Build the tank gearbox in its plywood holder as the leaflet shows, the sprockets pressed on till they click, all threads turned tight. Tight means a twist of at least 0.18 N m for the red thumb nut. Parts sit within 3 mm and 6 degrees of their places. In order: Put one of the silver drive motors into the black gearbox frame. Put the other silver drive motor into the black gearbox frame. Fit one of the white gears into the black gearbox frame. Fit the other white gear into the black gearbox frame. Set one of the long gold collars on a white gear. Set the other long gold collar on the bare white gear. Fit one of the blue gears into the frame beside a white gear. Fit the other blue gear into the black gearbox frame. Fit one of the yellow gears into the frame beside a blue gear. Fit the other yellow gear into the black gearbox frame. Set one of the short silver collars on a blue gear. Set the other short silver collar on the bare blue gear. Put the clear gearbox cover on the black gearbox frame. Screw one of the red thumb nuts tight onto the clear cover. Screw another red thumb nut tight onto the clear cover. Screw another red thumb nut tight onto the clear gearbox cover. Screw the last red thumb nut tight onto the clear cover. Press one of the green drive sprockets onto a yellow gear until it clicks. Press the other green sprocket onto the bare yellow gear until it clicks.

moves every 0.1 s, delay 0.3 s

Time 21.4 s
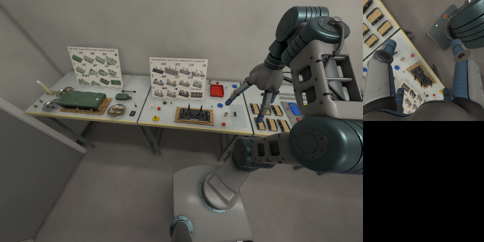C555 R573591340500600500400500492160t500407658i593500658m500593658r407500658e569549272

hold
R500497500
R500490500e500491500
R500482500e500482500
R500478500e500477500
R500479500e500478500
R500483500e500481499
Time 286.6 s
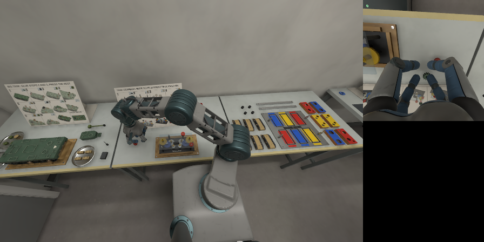C555 R432668335501600500412501548032t500474658i526500658m500525657r474500657e496580318

R496509500
R500505500
hold
R500500500
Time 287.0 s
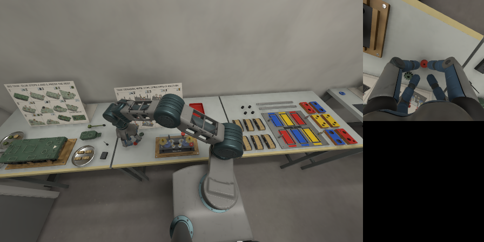C555 R424672334501600499404501529032t500474658i526500658m500525657r474500657e490583318

hold
R500500500
R500507500
R500515500501500501500
R500519500
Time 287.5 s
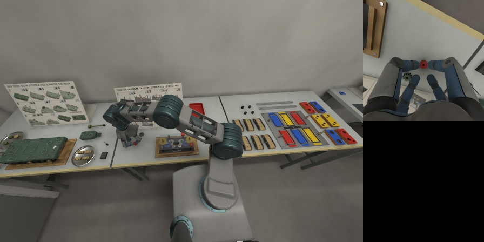C555 R424674334500600500404500529032t500474658i526500658m500525657r474500657e489584318

R500519500
R500515500
R500511500t500506500i495500500m500496500r504500500
R500506500
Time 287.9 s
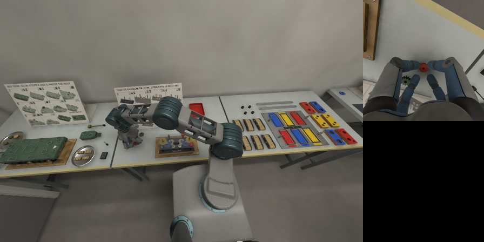C555 R423681334500600501404500529032t500474658i526500658m500525657r474500657e488587318

Rt500506500i495500500r504500501
Rt500506500i495500500m500496500r504500500
Rt500501500i495500500m500501500r505500500
Ri499500500r503500500
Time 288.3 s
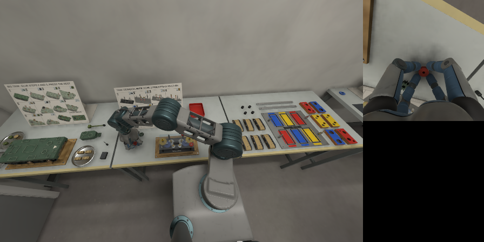C555 R423684334500600500404500529024t500479658i522500658m500523657r477500657e487588319

Rt500504498i495500498m500494498r505500498
Rt500508496i491500495m500490496r510500495
R500500500t500510495i487500493m500487494r513500493
R503494500t500509496
R507487499500498500500
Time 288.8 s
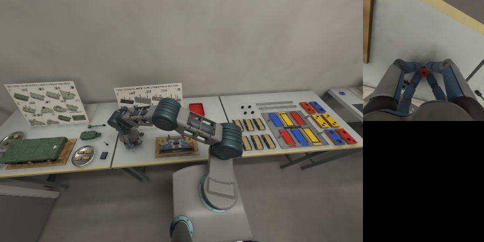C555 R423684334500600500404500529023t500481658i520500658m500522657r479500658e487588319

R514483497500488500500m500488495
R520484495500475500500
R523485495500466499500e522487494
R524486495500461499500
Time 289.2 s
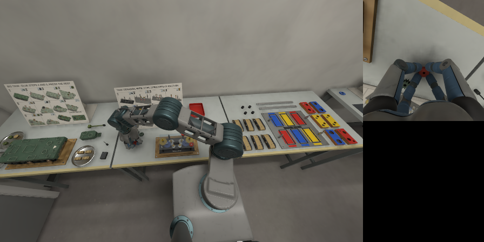C555 R425681334500600501404499528021t500482657i519500657m500522657r480500657e489586318

R524487495500459499500
R524488495500459499500
R524487495500459500500
R524487494500459500500
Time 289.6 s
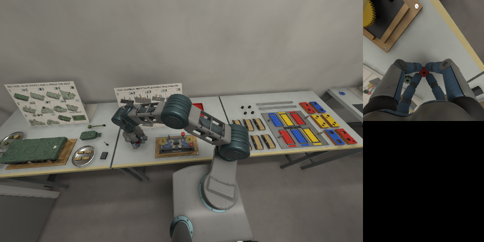C555 R435675332500600501403500476021t500482657i519500657m500522657r480500657e500579315

R524488494500459499500
R523488495500459499500e519489494
R523488495500459499500
R525487495500459499500
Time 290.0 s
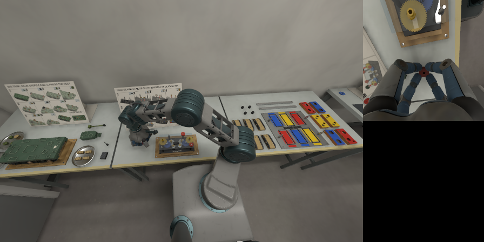C555 R445669329499600501433500426021t500482657i519500657m500522657r480500657e509571313

R524487495500459499500
R523488495500459499500
R523487494500459500500
R523487493500459500500
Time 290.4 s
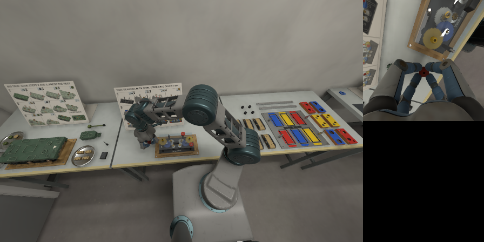C555 R455664328500600501486500401021t500482657i519500657m500522657r480500657e518565310

R522487490500458499500
R521489489500460499500e520490490
R517495488500468499500
R513502489500478500500
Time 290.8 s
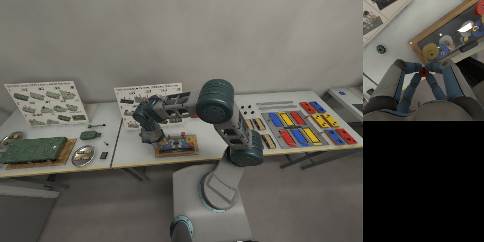C555 R465658325499600500544501410021t500482657i519500657m500522657r480500657e527558307

R506507494500488499500
R502509498
R500507500
R500505500e497498503
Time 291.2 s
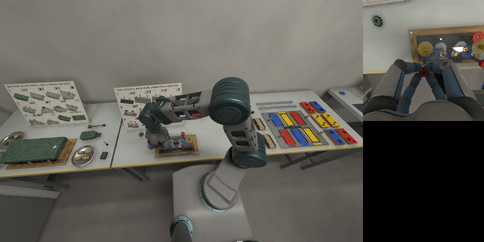C555 R471657321499600501575501434021t500482657i519500657m500522657r480500657e532556304

hold
hold
R500500500
hold
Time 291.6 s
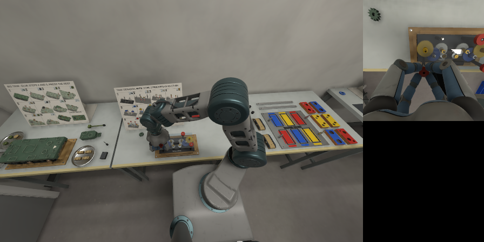C555 R471660320500600501578500437021t500482657i519500657m500522657r480500657e530556305

hold
hold
hold
R499501501
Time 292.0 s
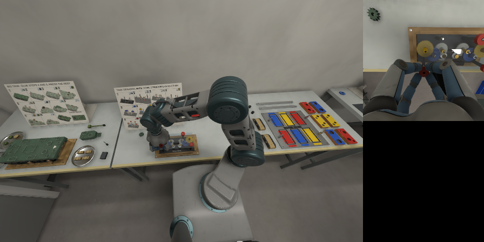C555 R471660320500600501577500437021t500482657i519500657m500522657r480500657e530556305

R499502502
R499503502
R500504501
R500505500
R500506500
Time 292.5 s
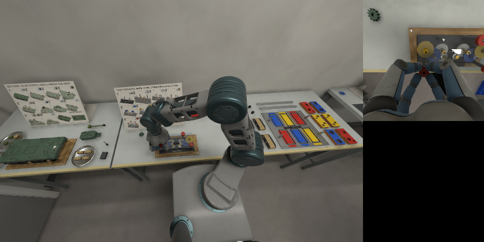C555 R471661321500600501577500437021t500482657i519500657m500522657r480500657e530557305

R500506500
R500506500500500501500t500507497i489499495m500487494
hold
R500500500500500500500
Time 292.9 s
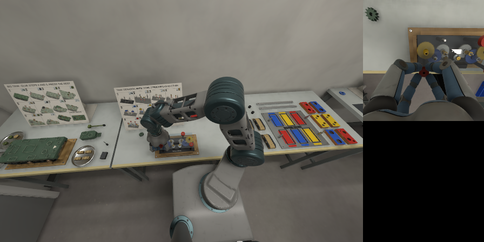C555 R471663321501600501577500437021t500482657i519500657m500522657r480500657e529557306

hold
hold
R500500500
hold
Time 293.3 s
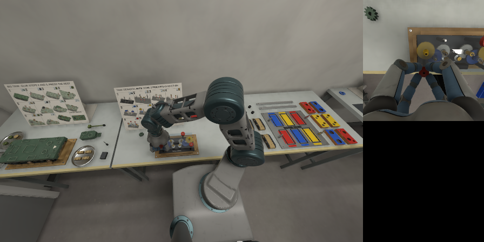C555 R471663321500600500578500437020t500482657i519500657m500522657r480500657e529557306

hold
R500500500500524500500
R500500500499548500500
R500500500499560501500
R500500500500561500500
R500500499500561500500e501505497
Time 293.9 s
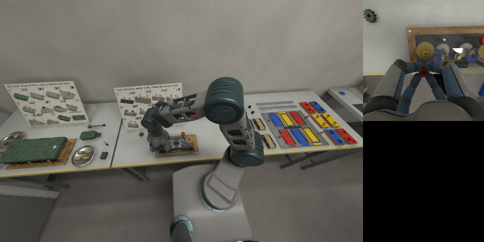C555 R471663321500600500561500421020t500482657i519500657m500522657r480500657e529558306

R499501499500560500500
R499500499500560500500
R499500500500560500500
R499500500500561500500
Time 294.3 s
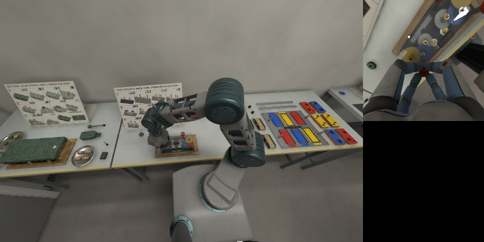C555 R471663321500600500479500402020t500482657i520500657m500521657r480500657e530559305

R499500500500561500500
R498501500500560500500
R498501500500560501500i488499494r511499495
R498500501500561501500
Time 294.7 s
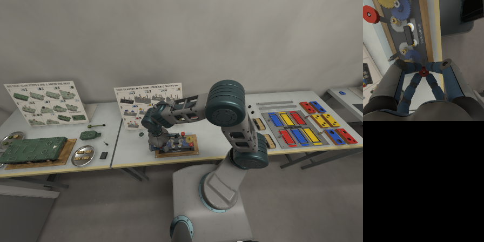C555 R471663321500600500417500444020t500482657i520500657m500521657r480500657e530559305

R498500501500561501500
R498501501500561500500i488499495r511499495
R499501501500561500500i488499495r512499495
R499500501500560500500i488499495r512499495
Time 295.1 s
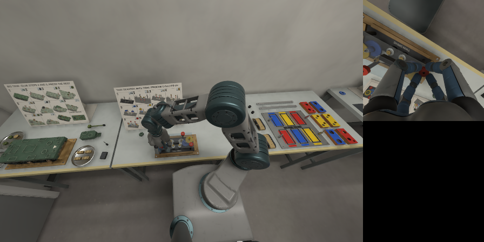C555 R471663320500600500407500537020t500482657i519500657m500521657r480500657e530559304

R499500501500560501500i488498495r512498495e498497503
R500501501500561501500i489498494r512498494
R500501501500561500500i488498494r512498494
R500501501500561500500i489498494r512498494
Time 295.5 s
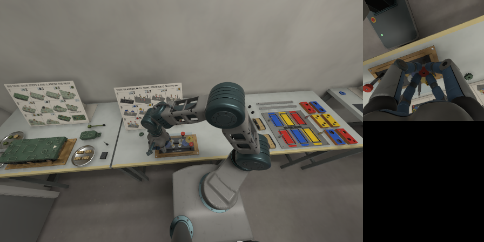C555 R471663320500600500469500595020t500482657i519500657m500521657r480500657e530559304

R500501501500561500500i488498495r512498495
R501500501500561500500i489498495r512498495
R501501501500560500500t500506497i491499496m500491496r509499496
R501501500500560500500t500502499i497500499m500497499r503499499
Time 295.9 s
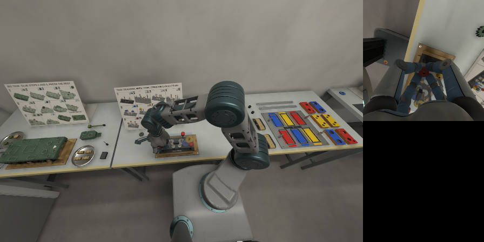C555 R471664320500600500553500585020t500482657i519500657m500521657r480500657e530560304

R501501500500553500500t500499500i501500500m500501500r499500500
R501501500500512500500t500497500i503500500m500503500r497500500
R501501500500466500500t500495500i505500500m500505500r495500500
R500501500500442500500
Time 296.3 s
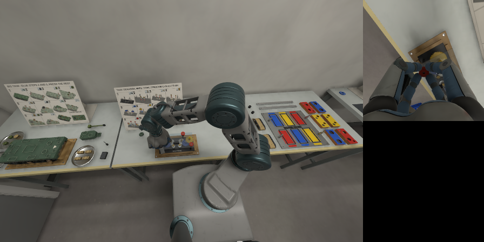C555 R471664320500600500597500525021t500481657i520500657m500522657r480500657e530560304

R500500500500438500500t500496500m500501500r498500500
R500499500500438500500r499500500
R500499500500438500500m500499500
R500500500500438500500e500499500
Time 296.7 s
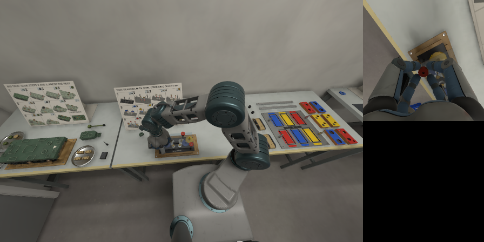C555 R471664320500600500583500556031t500476658i524500658m500526657r475500658e530559305

R500500500500438500500
R500500499500438500500
R500500500500437500500
R500500500500437500500
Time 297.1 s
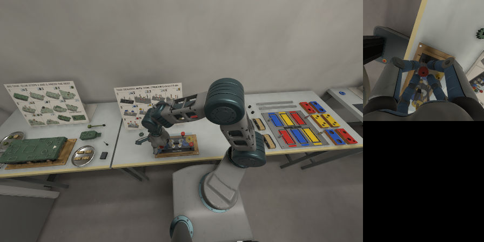C555 R471664320500600500508500600032t500474658i525500658m500525657r475500658e529558305

R500500500500438500500
R500500500500438500500
R500500500500438500500i501500500e500500500
R500500500500438500500
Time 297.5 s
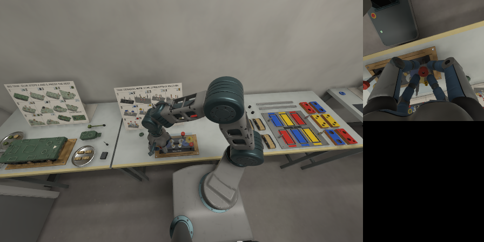C555 R471664320500600500426500568032t500474658i525500658m500525657r475500658e528557306

R500500500500438500500
R499500500500438500500
R500500500501438500500
R501500499501438501500
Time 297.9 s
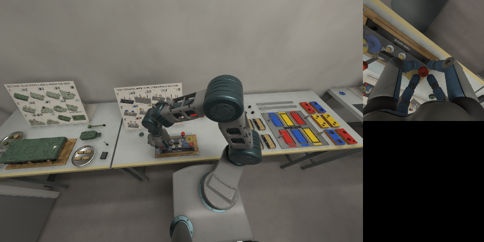C555 R471664320500600499401500485032t500474658i526500658m500525657r475500658e528556307

R501500500500438500500
R500500500500438500500e500501500
R500500500500438500500t500501499i498500499r501500499
R500499500500438500500t500504499i494500498m500495499r506500498
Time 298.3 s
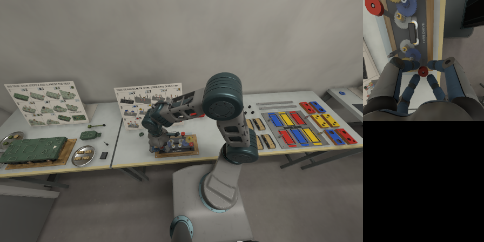C555 R471664320499600500450500413032t500474658i526500658m500525657r475500658e527555308

R500500500501438500500t500505500i495500500m500496500r505500500
R500500500501438500500
R500500500500446500500t500504501i497500501m500497501r503500501
R500500500500487500500t500499500i501500500m500496500r499500500
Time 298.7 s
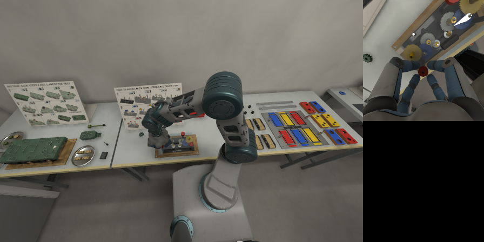C555 R471664320500600499537499407028t500477657i523500657m500523657r477500657e527554308

R500500500500533500500m500496500
R500500500500557500500t500503498i495500498m500497498r504500498e503504498
R500500500500562500500t500508497i490500496m500493496r510500496
R500500500500563500500t500510496i486500494m500488494r514500494
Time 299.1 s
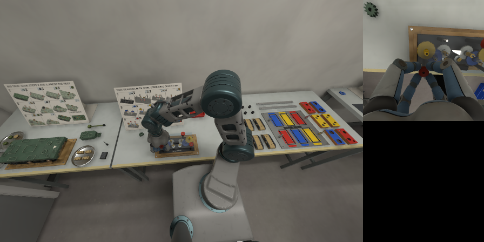C555 R471664320500600500572500431023t500479658i522500658m500521658r479500658e527554308

R500500500500563500500
R500499500500562500500
R500499500500562500500r511500495
R500499500500562500500
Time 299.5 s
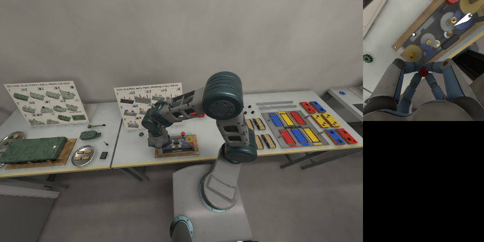C555 R471664320500600500492500400020t500481657i520500657m500519657r481500657e527555307

R500499500500562500500e503504497
R500499500500562500500
R500499500500563500500
R500500500499563500500
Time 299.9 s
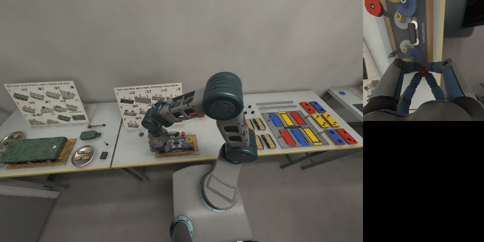C555 R471664320500600500417500444019t500481657i519500657m500519657r481500657e528555307

R500499500500562501500
R500499500500562501500
R500499500500562500500e502504497
R500499500499562500500
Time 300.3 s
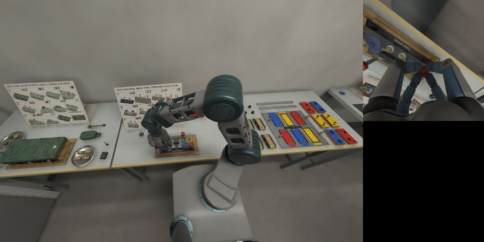C555 R471664320500600500405500530019t500481657i519500657m500519657r481500657e528556306

R500499500500562500500
R500499500500562500500
R500499500500562500500i488501495m500490495r512501495
R500499500500563500500i489501495r512501495
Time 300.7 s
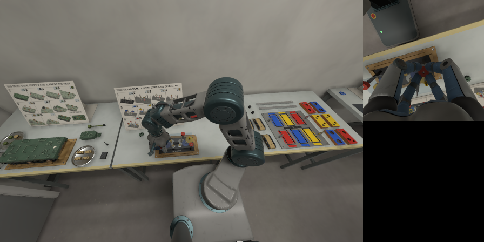C555 R471664320500600500464500593019t500481657i519500657m500519657r481500657e529558306

R500499500500563500500i489501495r512501495e503504497
R500499500500562500500i488502494r512501494
R500499500500562501500t500506498i491501496m500492497r509501496
R500499500500562500500t500502499i497500499m500497499r503500499
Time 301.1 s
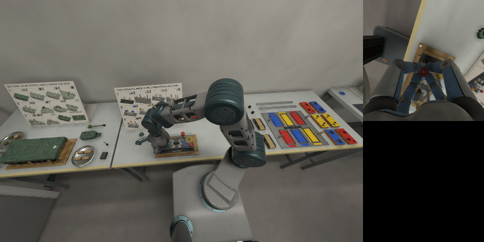C555 R471664320500600500551500586019t500481657i519500657m500519657r481500657e529559305

R500499500500558500500t500499500i501500500m500501500r499500500
R500499500500538500500t500497500i503500500m500503500r497500500
Rt500496500i504500500m500504500r496500500
hold
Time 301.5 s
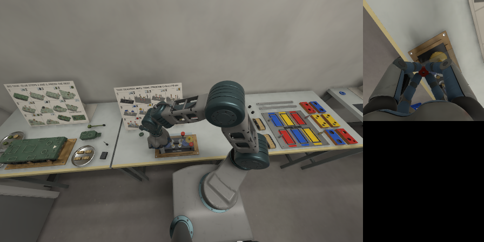C555 R471664320500600500597500525020t500481657i520500657m500520657r481500657e530559304

Ri503500500r497500500
Rt500498500m500502500
Rr498500500
Ri501500500
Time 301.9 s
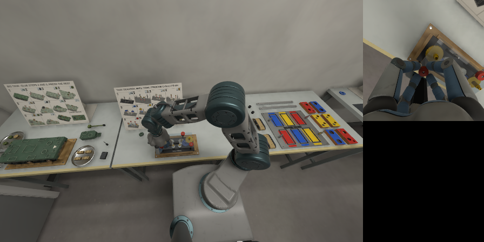C555 R471664320500600500600500492029t500476657i524500657m500524657r476500657e530560304

R500501500m500501500
hold
hold
hold
R501500500500476500500e502501498
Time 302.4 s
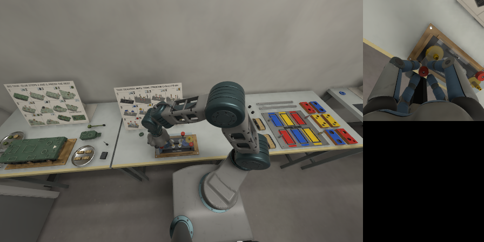C555 R471664320500600500600500493032t500475657i525500657m500525657r474500657e530560304

R501500500500451500500
R500500499500439500500
R499500500500438500500
R500500500500438500500
R501500500500438500500
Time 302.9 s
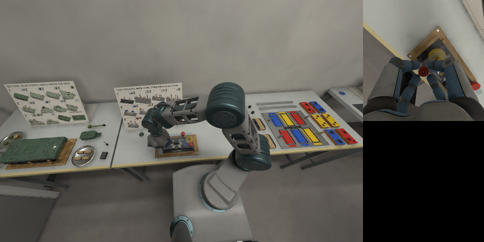C555 R471664320500600500593500536032t500475657i525500657m500526657r474500657e530560305

R500500501500438501500
R500500500500438500500e500499500
R500500500500438500500
R500500500500438500500
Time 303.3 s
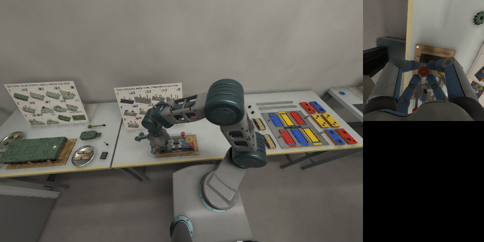C555 R471664320500600500530500595032t500475657i525500657m500526657r474500657e529558306

R500500500500438500500
R500500500500438500500
R500500500500438500500
R500500500500438500500e500500500
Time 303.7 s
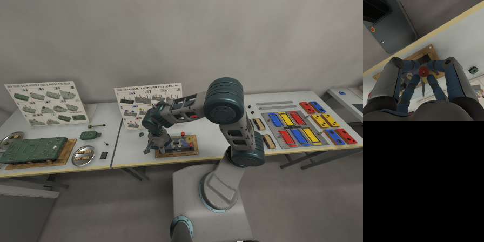C555 R471664320500600500444500583032t500475657i525500657m500526657r474500657e529557306

R500500500500438500500
R500499499501438500500
R499500500501438500500
R500500500500438500500
